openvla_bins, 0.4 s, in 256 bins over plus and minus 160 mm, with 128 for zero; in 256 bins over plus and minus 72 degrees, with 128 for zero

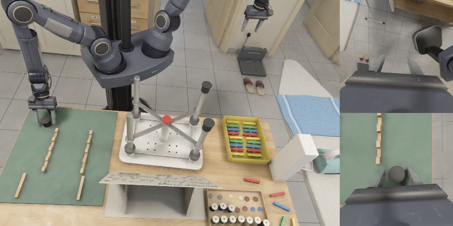R -598 39 1169, -7 91 42, -99 0 -16, 63. L 414 -433 1258, -12 60 79, -98 3 -18, 65. Base. Camera 1061, 13 -60 -79

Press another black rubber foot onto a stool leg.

128 129 128 128 128 128 83 128 128 128 128 128 128 151 128 128 128
